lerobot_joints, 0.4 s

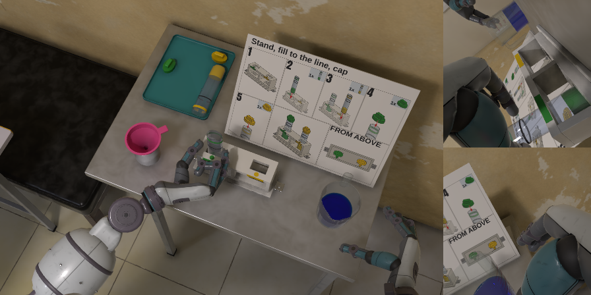R joints 85 49 -97 111 -4 -25 147, 694 -2 108, 11 84 -53, 99 -13 0, 119, tips 21 -12 152, 30 126 155, 6 129 154. L joints -7 20 17 123 95 -18 -160, 569 396 125, 92 39 6, -39 92 0, 28, tips 21 -25 153, 22 -92 155, 9 -55 82. Torso joints 500. Camera 226 3 1281, 29 30 -91, 71 -70 -1
{"right_j1.pos": 84.7, "right_j2.pos": 49.4, "right_j3.pos": -96.6, "right_j4.pos": 110.6, "right_j5.pos": -4.0, "right_j6.pos": -24.9, "right_j7.pos": 146.9, "right_grip.pos": 100, "right_thumb_x.pos": 21.5, "right_thumb_y.pos": -11.9, "right_thumb_z.pos": 152.4, "right_index_x.pos": 29.9, "right_index_y.pos": 126.5, "right_index_z.pos": 154.6, "right_middle_x.pos": 5.7, "right_middle_y.pos": 128.6, "right_middle_z.pos": 154.5, "left_j1.pos": -6.8, "left_j2.pos": 19.7, "left_j3.pos": 16.6, "left_j4.pos": 123.1, "left_j5.pos": 94.9, "left_j6.pos": -17.8, "left_j7.pos": -159.8, "left_grip.pos": 23, "left_thumb_x.pos": 21.3, "left_thumb_y.pos": -25.1, "left_thumb_z.pos": 153.1, "left_index_x.pos": 22.1, "left_index_y.pos": -91.9, "left_index_z.pos": 154.5, "left_middle_x.pos": 8.8, "left_middle_y.pos": -54.6, "left_middle_z.pos": 81.6, "t1.pos": 499.7}

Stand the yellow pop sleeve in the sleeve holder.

{"right_j1.pos": 84.5, "right_j2.pos": 49.2, "right_j3.pos": -96.6, "right_j4.pos": 110.3, "right_j5.pos": -4.1, "right_j6.pos": -24.8, "right_j7.pos": 146.9, "right_grip.pos": 100, "right_thumb_x.pos": 21.4, "right_thumb_y.pos": -12.1, "right_thumb_z.pos": 153.1, "right_index_x.pos": 29.9, "right_index_y.pos": 128.3, "right_index_z.pos": 154.8, "right_middle_x.pos": 5.7, "right_middle_y.pos": 128.7, "right_middle_z.pos": 154.5, "left_j1.pos": -10.9, "left_j2.pos": 26.9, "left_j3.pos": 22.9, "left_j4.pos": 128.2, "left_j5.pos": 90.5, "left_j6.pos": -24.9, "left_j7.pos": -137.6, "left_grip.pos": 26, "left_thumb_x.pos": 21.3, "left_thumb_y.pos": -22.6, "left_thumb_z.pos": 153.1, "left_index_x.pos": 21.3, "left_index_y.pos": -93.2, "left_index_z.pos": 154.5, "left_middle_x.pos": 8.8, "left_middle_y.pos": -54.8, "left_middle_z.pos": 91.8, "t1.pos": 500.7}
